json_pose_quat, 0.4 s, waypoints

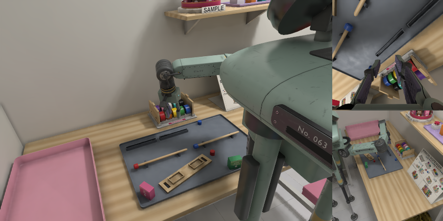R 686 129 133, 20 -17 -96, 66 75 0, 37. Base. Camera -148 392 668, 83 -23 -51, -30 -95 -7
{"arm": {"position": [0.686, 0.129, 0.133], "rotation": [0.125, 0.349, 0.928, -0.045], "gripper": 0.037}, "base": [0.000, 0.000, 0.000]}

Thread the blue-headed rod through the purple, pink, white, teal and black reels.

{"arm": {"position": [0.604, 0.098, 0.109], "rotation": [0.108, 0.554, 0.822, -0.072]}}
